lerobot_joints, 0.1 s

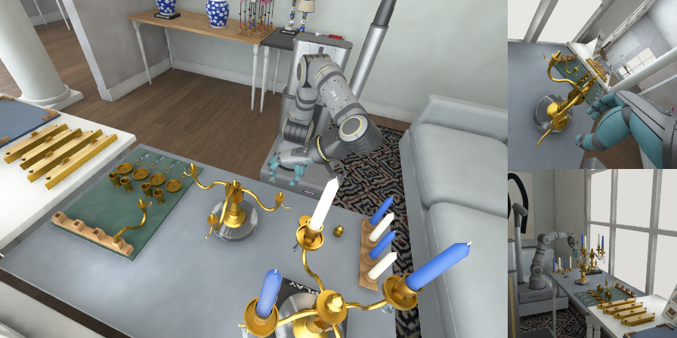R joints 2 9 28 87 -43 106 113, 417 23 218, -4 -11 -99, -2 -99 11, 37, tips 13 14 104, 20 64 105, 5 64 105. Torso joints 377. Base. Camera 845 67 656, -69 -20 -70, -34 94 7
{"j1.pos": 2.4, "j2.pos": 9.2, "j3.pos": 28.5, "j4.pos": 87.4, "j5.pos": -42.7, "j6.pos": 105.5, "j7.pos": 113.2, "grip.pos": 46, "thumb_x.pos": 12.8, "thumb_y.pos": 14.2, "thumb_z.pos": 104.4, "index_x.pos": 20.0, "index_y.pos": 64.2, "index_z.pos": 105.0, "middle_x.pos": 5.4, "middle_y.pos": 64.4, "middle_z.pos": 105.2, "t1.pos": 377.2, "forward.pos": 0.0, "left.pos": 0.0, "turn_left.pos": 0.0}

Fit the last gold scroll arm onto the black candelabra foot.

{"j1.pos": 5.3, "j2.pos": 6.7, "j3.pos": 27.3, "j4.pos": 83.4, "j5.pos": -45.9, "j6.pos": 99.1, "j7.pos": 96.1, "grip.pos": 47, "thumb_x.pos": 13.0, "thumb_y.pos": 14.3, "thumb_z.pos": 104.5, "index_x.pos": 20.0, "index_y.pos": 64.3, "index_z.pos": 105.0, "middle_x.pos": 5.7, "middle_y.pos": 64.9, "middle_z.pos": 105.2, "t1.pos": 377.2, "forward.pos": 0.1, "left.pos": 0.2, "turn_left.pos": 0.0}
